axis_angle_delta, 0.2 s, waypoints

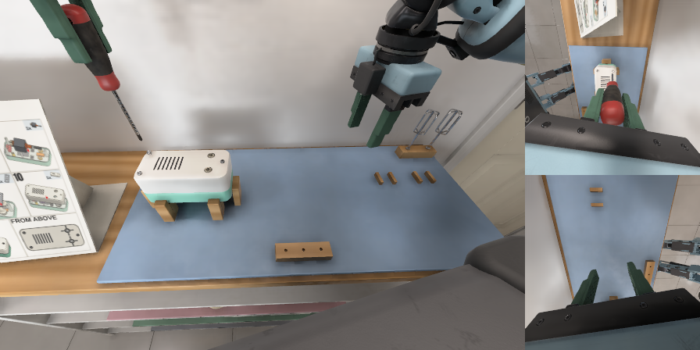R 440 -278 209, 0 0 -100, -100 0 0, 52. L 554 127 339, 0 0 -100, 91 -42 0, 31. Base. Head -15 48. Camera 191 -20 428, 65 -17 -74, -26 -97 0

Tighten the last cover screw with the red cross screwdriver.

right position: 0.0 0.0 0.0; rotation: 0.97 -0.18 0.18 0.1
left position: 0.3 -0.1 -0.9; rotation: 0.00 0.00 1.00 12.5; gripper: 1.8
